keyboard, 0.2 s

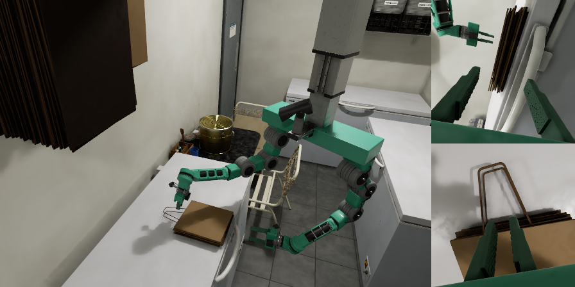R -166 1158 1249, -19 98 6, 30 0 95, 20. L 242 1212 1120, -95 0 30, 0 100 0, 71. Base. Camera 1243, 2 50 87, 100 -4 0

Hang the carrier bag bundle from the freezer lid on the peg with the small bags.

R> a5 f13 w2 L> a7 f2 w3
